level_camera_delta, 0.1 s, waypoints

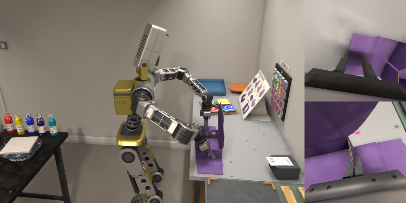R 329 943 1343, 57 82 -7, -12 0 -99, 2. L 348 935 1694, -1 100 -10, -12 -10 -99, 41. Base. Camera 961, -1 40 92, 100 3 0

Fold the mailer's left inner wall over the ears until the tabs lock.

R498511500500500500498 L499491492501500500499 B500500500
